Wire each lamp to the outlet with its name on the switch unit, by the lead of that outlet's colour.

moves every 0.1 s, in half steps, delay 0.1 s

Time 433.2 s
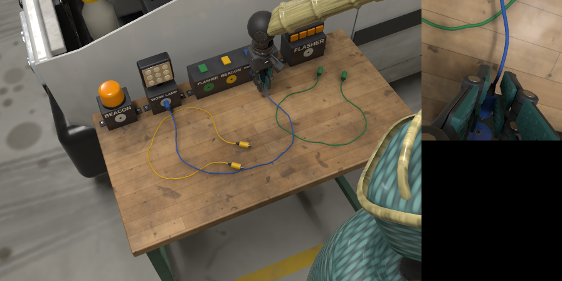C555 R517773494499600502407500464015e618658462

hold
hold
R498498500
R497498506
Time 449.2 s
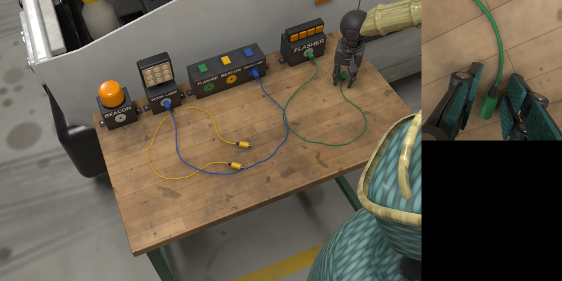C555 R584783502501600505406500533032e674666447

hold
hold
hold
R498496498
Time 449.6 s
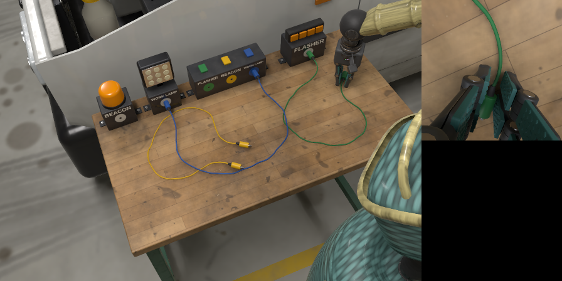C555 R584782502501600505406500534015e674666447

R496476497
R489450496502498498500
R466432487513492498500
R443424479523488496500
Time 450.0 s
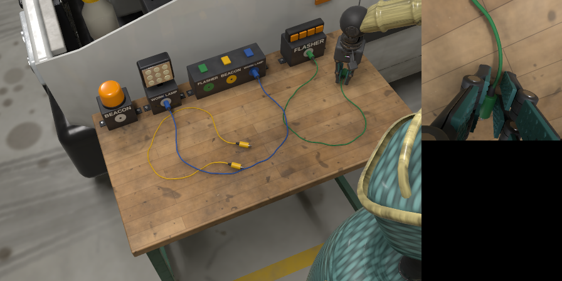C555 R583777502502600505406500533015e674664445

R428434474534486494500
R418452472543484496500
R412468471547482499500
R410476469547480501500
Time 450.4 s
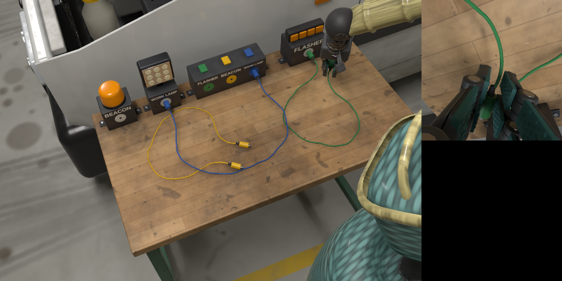C555 R568764497504595530403497523015e662648442

R405484466543478500500
R397488464536476501500
R389492461522474502500
R384498458508474500500e408490515
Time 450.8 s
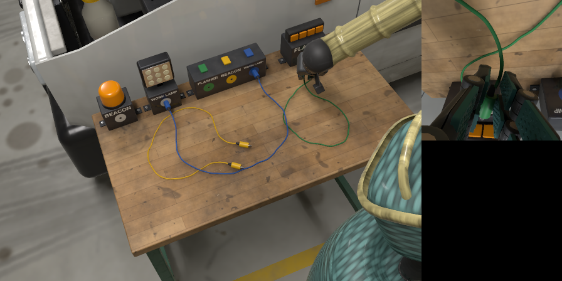C555 R548760490497581559400493506015e640636442

R384502458496474497500
R387506461485474495500
R395510464471476493500e429500511
R403514466459478488500e441518522
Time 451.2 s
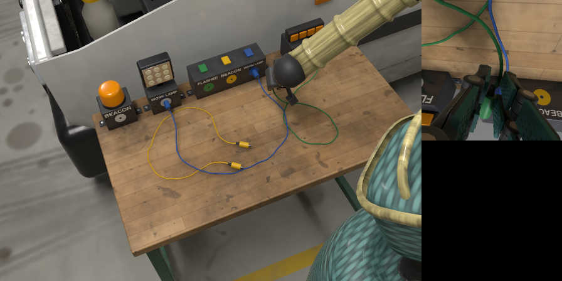C555 R522760481488582556401495486015e619633444

R408516471456480488500e449540535
R411520473454484485500e450560548
R417526478458486486500e443570552
R420532483464486487500
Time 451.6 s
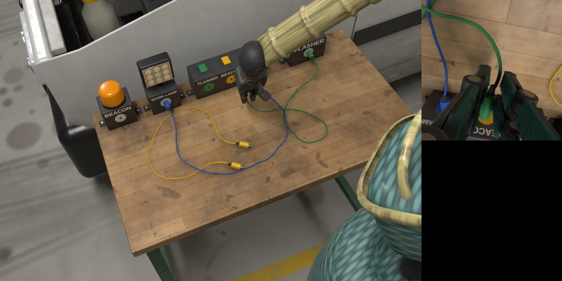C555 R502763474492596527404499473015e605640451

R426536494473488491500
R434536506483492495500
R449528523492494499500
R463516534
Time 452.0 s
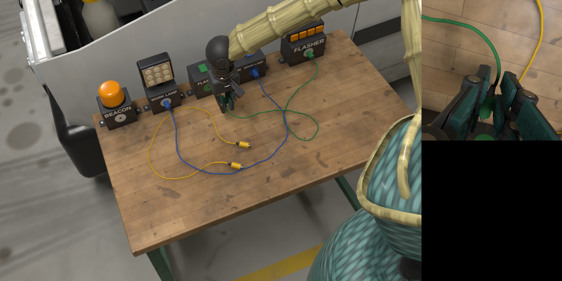C555 R486771473498600506406500465015e591655460

R477506534
R487502528
hold
R499498504
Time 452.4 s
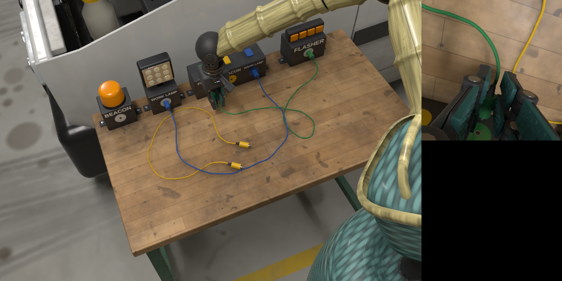C555 R480773480498600505407500464015e586660462

hold
hold
hold
R497500504
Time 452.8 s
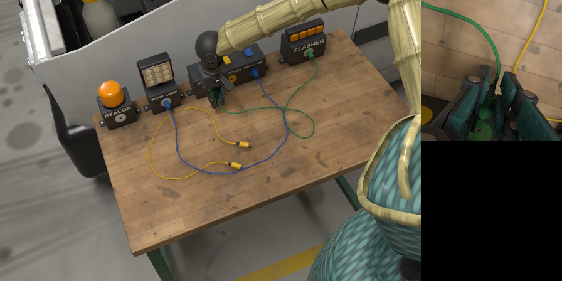C555 R480773480498600505407500464015e586660462

R495500507
R494500509
R495500507
R497500507
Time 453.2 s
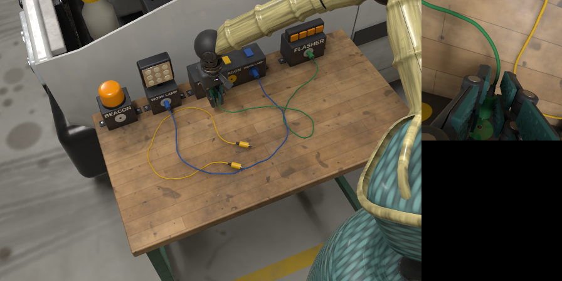C555 R479773482498600505407500464015e586661462

R496500509e493498497
R496500509e493498497
R495498507
R495498507
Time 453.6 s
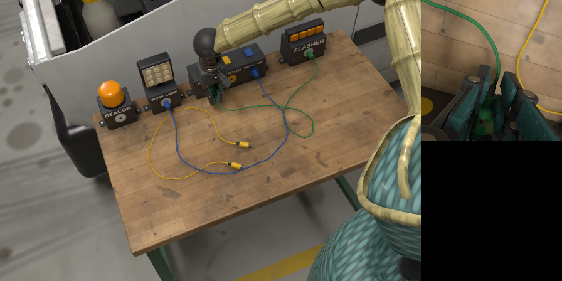C555 R478773484498600505407500464015e584661462

R496500509
R496500511
R495500513
R493500515
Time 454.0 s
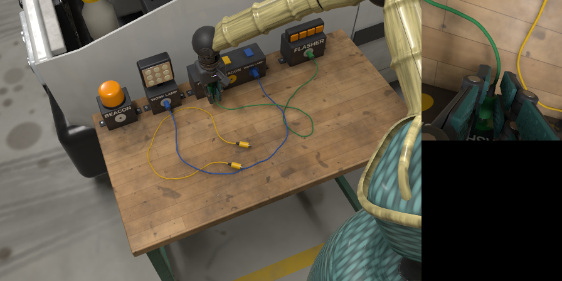C555 R478773485498600505407500464015e584662462

R493502517
R492502521
R492502521
R492502521
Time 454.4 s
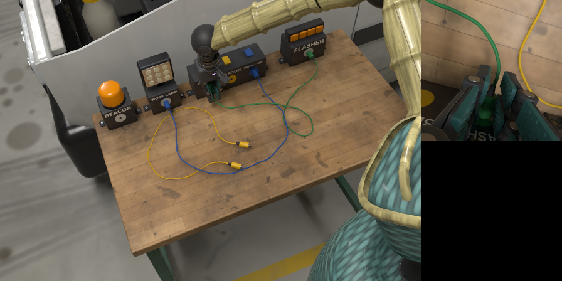C555 R477773486498600504407500464015e583663463

R498502502500500500500
R500502502502500500500
hold
hold
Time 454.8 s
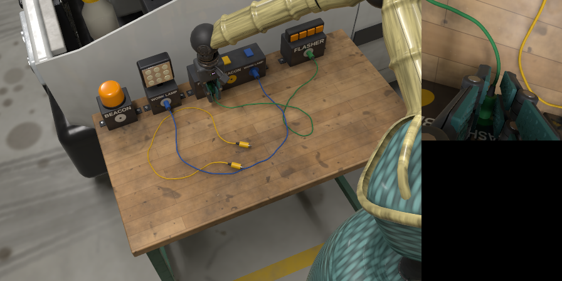C555 R477773486499600504407500464015e583663463

hold
hold
R500502502504500503500
R500502500
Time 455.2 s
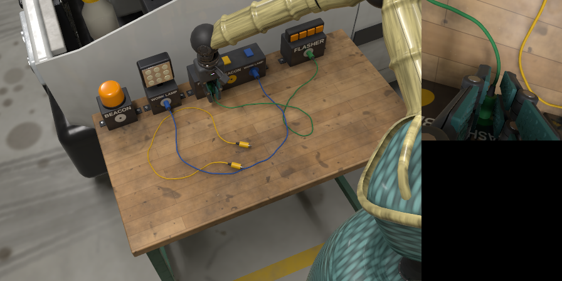C555 R477773486499600504407500464015e583663463

hold
hold
R500500500500502500540
R500500500500500500540
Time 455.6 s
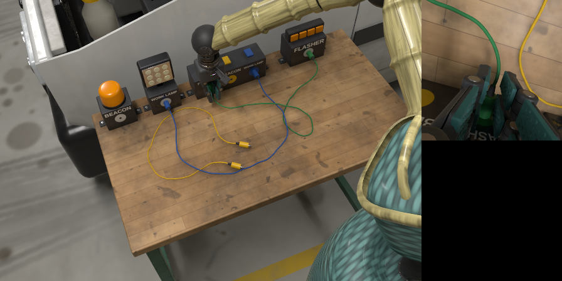C555 R477773486498600505407500464015e584662463

R500500500500500500540
R500500498500500500528
hold
hold
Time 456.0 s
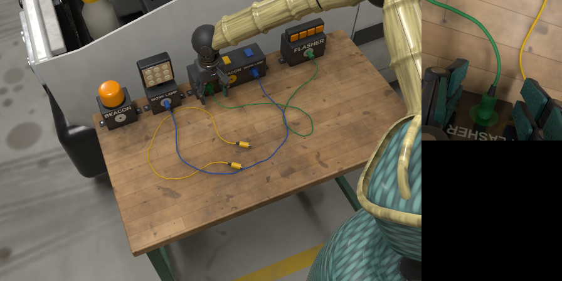C555 R477773486498600505407500464064e584663463

R501488496
R504466489
R508452477506510501500
R513454466518528501500
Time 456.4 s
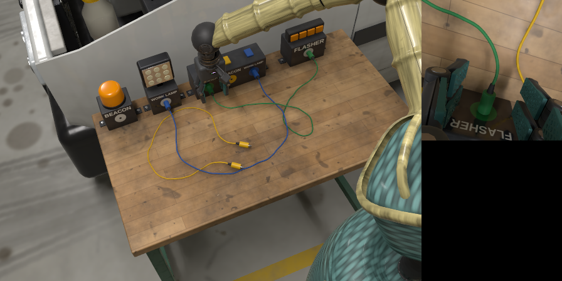C555 R478769485498600505406500465064e585661462

R515466462529540506500e482406436
R513476464539544509500e464396418
R512484470542544514500e450402409
R511488474539542520500e442412406
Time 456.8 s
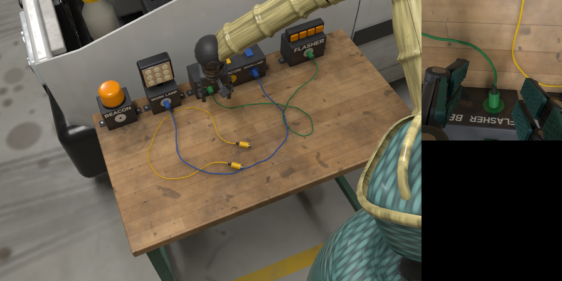C555 R481762477497595530400499494064e582643450

R511492474535540521500
R513492474530540524500
R511492474527540528500
R511492472522544533500
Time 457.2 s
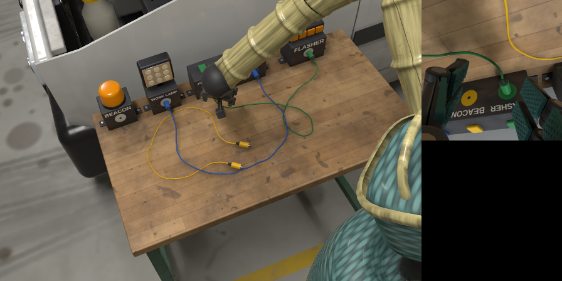C555 R484760472494584554405480522064e569626430

R514494468513548539500
R514496466502552543500
R517496464496552542500
R517498464489552539500
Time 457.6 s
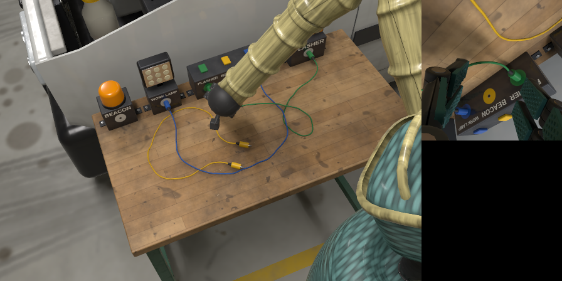C555 R487759464493577563428452551064e564621419

R513500464479550535500
R513502466468550529500
R516504468461548523500
R514508468456546516500
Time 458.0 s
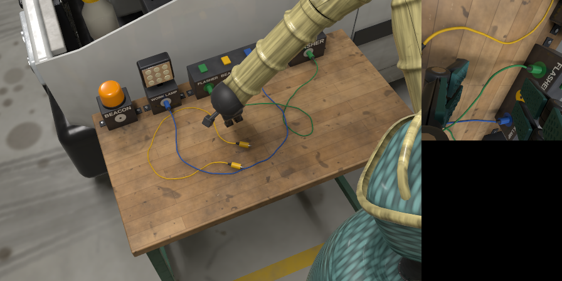C555 R490759457495586551466450580064e571620423

R514512468453544510500
R512514470453544503500
R511518472453544499500
R511524474460540497500
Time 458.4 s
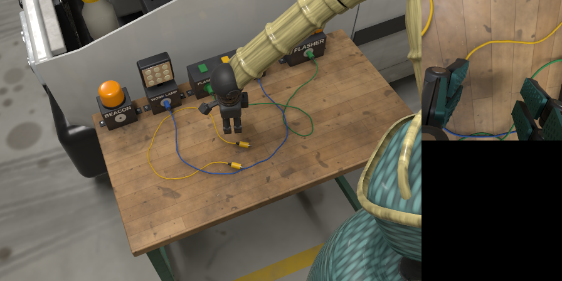C555 R493762450501598521499479598064e583628437

R509528475466538496500
R508528479478528498500
R505526485490516500500
R504516491
